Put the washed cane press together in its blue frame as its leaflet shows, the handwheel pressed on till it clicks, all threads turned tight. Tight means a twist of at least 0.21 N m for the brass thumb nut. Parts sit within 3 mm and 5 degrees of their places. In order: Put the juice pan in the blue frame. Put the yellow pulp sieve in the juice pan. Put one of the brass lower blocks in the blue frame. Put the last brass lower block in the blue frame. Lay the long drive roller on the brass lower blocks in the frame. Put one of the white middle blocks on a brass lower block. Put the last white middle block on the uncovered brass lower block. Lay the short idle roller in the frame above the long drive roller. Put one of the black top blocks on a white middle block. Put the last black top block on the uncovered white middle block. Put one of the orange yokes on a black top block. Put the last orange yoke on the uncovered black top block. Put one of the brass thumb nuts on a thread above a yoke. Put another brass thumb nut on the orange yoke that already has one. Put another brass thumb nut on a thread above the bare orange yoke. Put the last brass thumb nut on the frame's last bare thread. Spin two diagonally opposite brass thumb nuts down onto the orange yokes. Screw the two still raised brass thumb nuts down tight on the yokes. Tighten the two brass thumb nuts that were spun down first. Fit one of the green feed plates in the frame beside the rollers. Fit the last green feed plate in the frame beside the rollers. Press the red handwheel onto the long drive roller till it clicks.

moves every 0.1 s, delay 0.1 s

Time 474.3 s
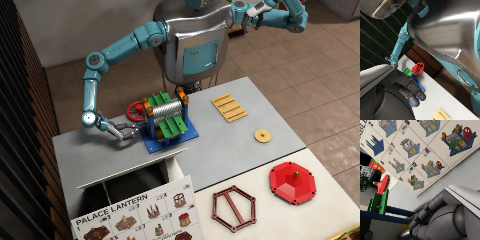C550 R450781480591500541536552422000t513549622i521553625m503552626e400742546 L585714577500600500597500524038t515480624i521426625m504427625e647721602

R501499500t503503500m501495498
R502500501t503504499i499494498
R503500501t503505498i499494497m501494497
R503499502
R503499502t503506498i499493497
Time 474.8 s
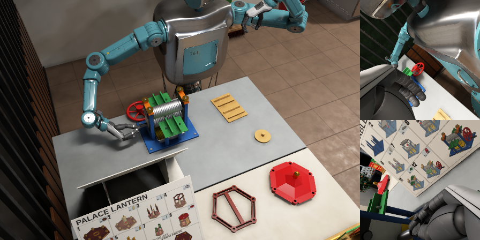C550 R450781480591500541535552422000t513550622i522553625m504552626e400743546 L585714577500600500597500524038t515480624i521426625m504427625e647721602

Rt503502500i499495499m501495498
R503499501t503500500i499497499m501496498
hold
R503498499i499496498
R502498498t503503499i499494498m500495498
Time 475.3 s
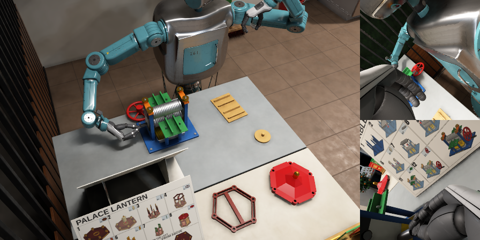C550 R450782480591500541535552422000t513549622i522553625m504552626e400742546 L585714577500600500597500524038t515480624i521426625m504427625e647721602

R502498497t503504499
R501498497t503505498i499493497m500495497
Rt503506498i499493497m501495497
R501499501t503507498i499492497
R501500502t504508497i499492497m501494497
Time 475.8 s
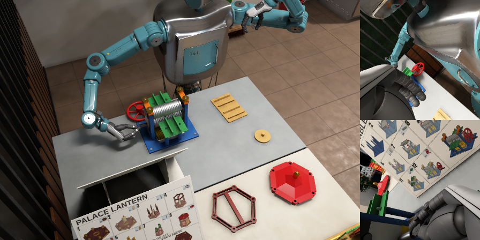C550 R450781480591500541536552422000t513550622i522552625m503552626e401743546 L585714577500600500597500524038t515480624i521426625m504427625e647721602

R502499502t504509496
R503499502i498491496m501493496
Rt504510495i498490495m501492496
R503499501t504511495
Rt504512495i499489495
R503499502t505513494m502491496
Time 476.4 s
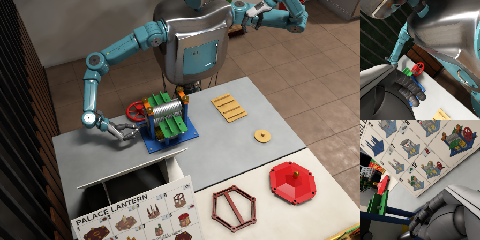C550 R450781480591500541535552422000t512550622i521551624m503552626e400743546 L585714577500600500597500524038t515480624i521426625m504427625e647721602

Rt505514494i499488495
Rt505515493
R503498501i498488494m501490495
Rt504516492i497488494
R502499500t504517492i497487494m500489495
R501499500t504515493i497489495
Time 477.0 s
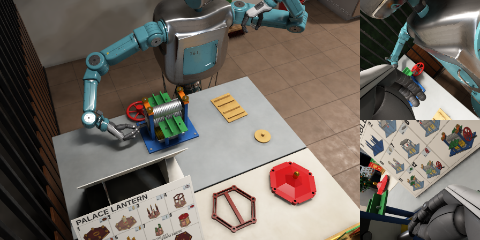C550 R450782480591500541535552422000t514551622i523550624m505553626e400743546 L585714577500600500597500524038t515480624i521426625m504427625e647721602

Rt503511495i497492496m500491496
R502499501i496494497m501492496
Rt504511495i498492496
R503499502t504510496i499493497
R503500502t504505498i499496498m501493497
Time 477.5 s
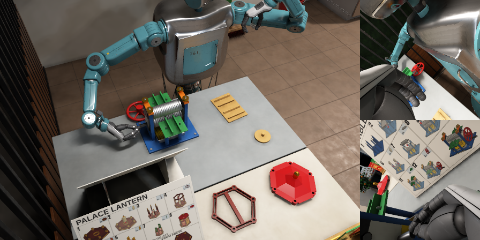C550 R450782480591500541535552422000t512551622i521549624m504552626e401743546 L585714577500600500597500524038t515480624i521426625m504427625e647721602

R501501502t503499501i500499500m501495498
R501500501
Rt503500500
R502499502
R503499502t503502499i499496498m500494497
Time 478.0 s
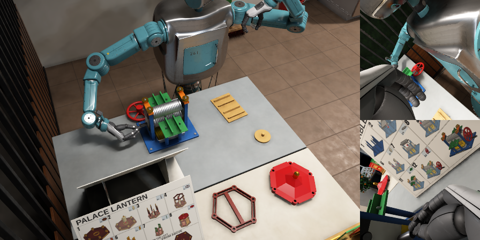C550 R450782480591499541535551422000t513551622i522551625m504553627e401743546 L585714577500600500597500524038t515480624i521426625m504427625e647721602

Rt503503499m500493497
R503500502t503504499i499495498
R501501503t504505498i499495498
R501500502t504506498
Rt504506497i499494497m501492496
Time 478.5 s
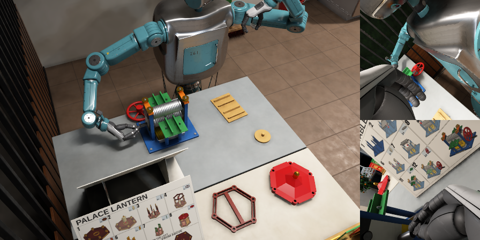C550 R450781480591499541535551422000t513551622i522550624m503553626e400743546 L585714577500600500597500524038t515480624i521426625m504427625e647721602

Rt503502499i499497498m501494497
Rt503500500i499498499
hold
Rt503502500
Rt504503499i499496498
R502500502t504504499
R503501502t504505498i499495498
R505501503500500500500t503501500i499498499
R507501504501501500500i499497499e498501505
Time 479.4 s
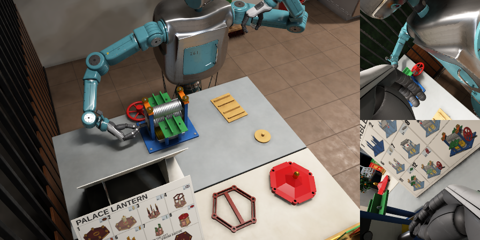C550 R450781480591499541535551422000t512551621i521550624m503552626e400743546 L585714577500600500597500524038t515480624i521426625m504427625e647721602

R509500505t504503499e498503506
R511500506t504504499i499495498e498503505
R512501506t504505499m502493497e499504504
R513501506t504505498i499493497
R513501507500498500500t504506497m501492496
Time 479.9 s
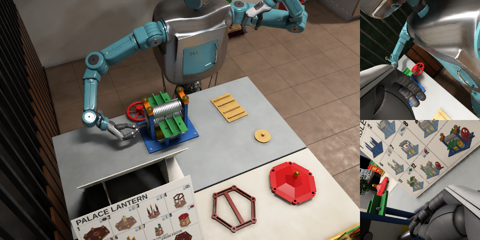C550 R450781480592499539533552421000t513551622i521551625m503553627e400744548 L584714577500600500597500524038t515480624i521426625m504427625e647721602

R510500505t504507497i499492497m501491496
R506500503t504508497
R502500502t504506498i499493497e502508501
R499500500t504507497i499492497e503510501
R497500499t504508496i499492496e503508500
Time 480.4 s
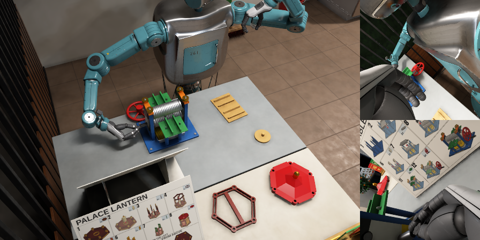C550 R450781480592499540535552422000t513551622i522550624m503553627e400746548 L585714577500600500597500524038t515480624i521426625m504427625e647721602

R495500498t504510496m501491495e503506499
R495500498i498493496e503506500
R497501499t504512495i498492497e502506501
R500501501t504513494i498491496e501505502
R504501502t505514494m501491495e500504504
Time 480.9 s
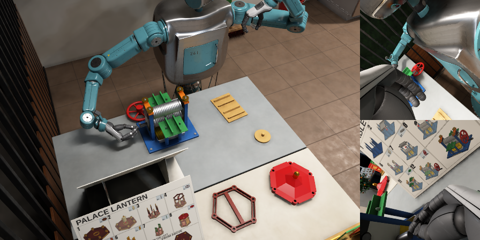C550 R448781480591499540535552422000t512551622i521549624m503552626e402750548 L585714577500600500597500524038t515480624i521426625m504427625e647721602

R504500502e500503504
R502500501t506515493i500490495m502490495
Rt505509496i500494497m502492496
Rt503502499i501499500m501495498
Rt501495501i500504502m500497499
Rt501495500m500498499
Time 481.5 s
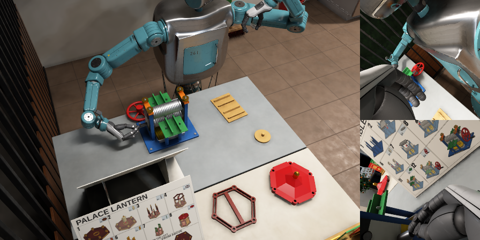C550 R449781480591499540535552422000t513551622i522549624m504552626e402750549 L585714577500600500597500524038t515480624i521426625m504427625e647721602

Ri501503501m500498499
Rt501496500
R502500501t500496501
R505500502
R506500502m500499500e500505505
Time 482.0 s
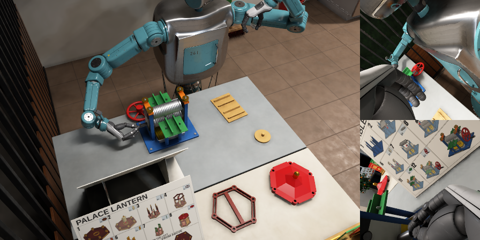C550 R450781480591499540535552422000t513548621i523550625m503552626e402750549 L585714577500600500597500524038t515480624i521426625m504427625e647721602

R507500503t501499500i500501500m500498499e501508506
R509500504t501501500i500499500e501507506
R511500505t502500501i499499500m501497499e500505506
R513500506m501497499e500507507
R516500507t502501502i498497499e501508507
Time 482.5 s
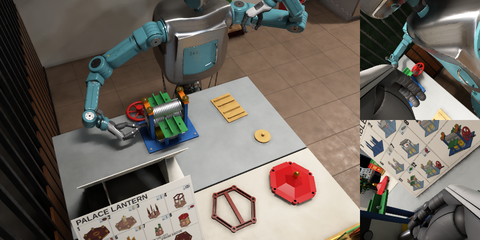C550 R450781481592499539534552422000t513549620i523552625m503551626e402753551 L584714577500600500597500524038t515480624i521426625m504427625e647721602

R517500507t502502501m501496498e501507506
Ri499495498m501495498
R514501505t503500501i498496498
R508501503m501495498
R504500501
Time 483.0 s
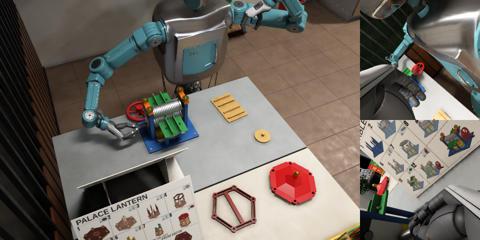C550 R450781481592499539534552421000t513550621i522553626m503552627e402755552 L584714577500600500597500524038t515480624i521426625m504427625e647721602

R500500499
R497500498
R496500498t503502500i500495498m501496497
R496500498t503503499i500494498
R497501499t503504499m501495497
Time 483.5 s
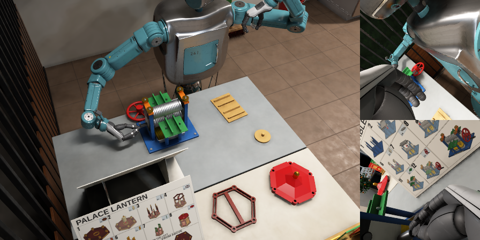C550 R449781480591499541535552422000t513549622i521553625m503552627e404755550 L585714577500600500597500524038t515480624i521426625m504427625e648721602

R500501500t503505498i499493497
R504500502t503506498i498492497m501494497
R504500502
R502500501t503507497i498491496
Rt503503499i499494497m501495497
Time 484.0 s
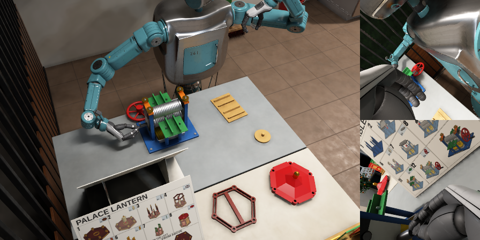C550 R449781480591499540535552422000t513550622i521553626m503552626e403755550 L585714577500600500597500524038t515480624i521426625m504427625e647721602

Rt502496501i500499500m500497499
Ri501499500
R492500497t501491502i501503501m500502500
R482500493t501478502i502515501m499516501
R473499503494497501500t501467502i502521501m498525500
R469497519486494503500t500469501i500524500m500520500
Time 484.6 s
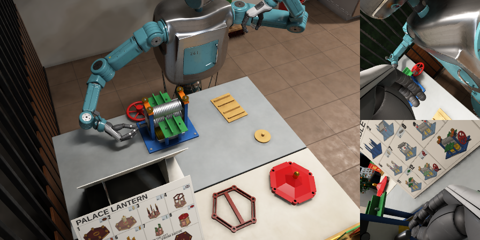C550 R446781479592499540535552422000t514543623i522557626m503555626e404755548 L585714577500600500597500524038t515480624i521426625m504427625e647721602

R471493534479491507500t500481500i499516499m501516499e487495525
R478488541475489509500
R486487541473488511500t501498500i499503499m501505499
R492487538473487513500i499500500
R496488534474485514500
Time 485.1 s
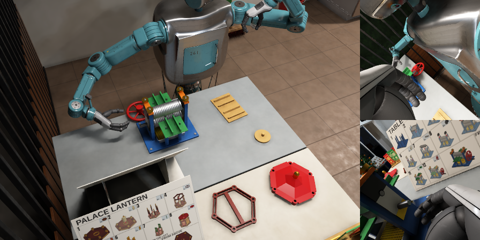C550 R432779495583528549543525413052t514513624i522581626m503580626e399753561 L585714577500600500597500524038t515480624i521426625m504427625e647721602

R498489531475484514500i499499500e495497527
R501490529476483514500
R503491527477482514500
R504493525477480513500
R506494524478479512500
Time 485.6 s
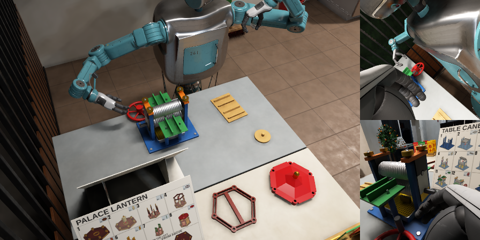C550 R431775512555569546564500423052t515513624i521580626m504580625e397753576 L585714577500600500597500524038t515480624i521426625m504427625e647721602

R508496524480478511500
R509498523480477511500
R511500520481475509500
R514502518482474508500e499497507
R516505514483474507500e498495505
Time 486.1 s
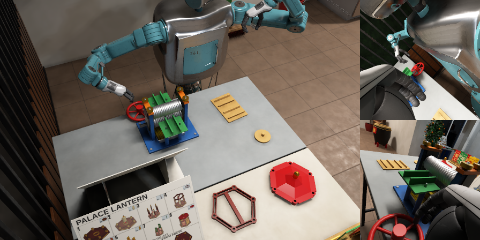C550 R434774523522593529590492457052t515513624i521580626m504580625e398757582 L585714577500600500597500524038t515480624i521426625m504427625e647721602

R517508510484473506500
R517510506485472504500
R517510502487471503500
R515510500489473503500
R512509498491476502500
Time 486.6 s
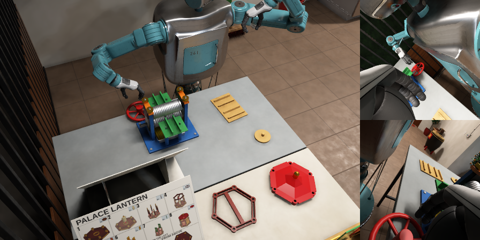C550 R442778527503600506600497509052t515513624i521580626m504580625e398756581 L585714577500600500597500524038t515480624i521426625m504427625e647721602

R511509497494481500500
R510509497496487500500
R507506498498493500500
R503502499499497500500
R500501500
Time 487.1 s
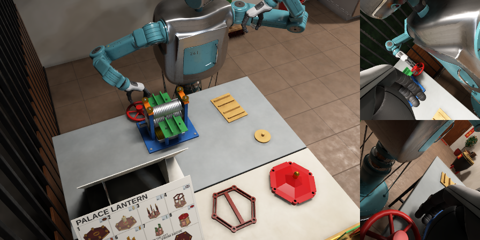C550 R447783526500600496592501539052t515513624i521580626m504580625e397755575 L585714577500600500597500524038t515480624i521426625m504427625e647721602

hold
hold
R500506499
R499516498501501499500
R499523498
